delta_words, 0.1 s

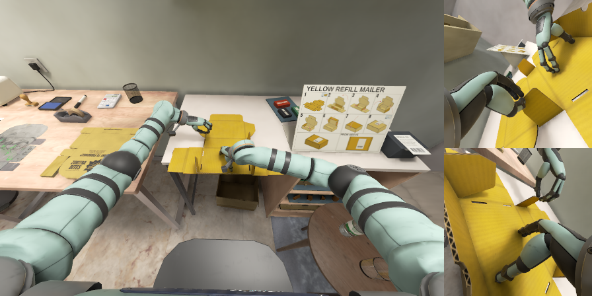R 17 561 390, -2 100 3, -45 -4 89, 81, tips 13 -11 103, 18 89 104, 3 91 105. L -81 501 518, 33 93 14, -94 34 -7, 5, tips 14 -36 99, 18 -51 102, 3 -56 103. Base. Head 1 47. Camera 573, 0 77 64, 100 0 0

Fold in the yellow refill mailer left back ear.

R right 1 down 11 tipnear 1 close 7t505512503i500499500m500489502 L left 5 down 8 away 5 tipnear 1 ccw 1 tipleft 7 open 20t499516505i500492503m500498502 B500500500
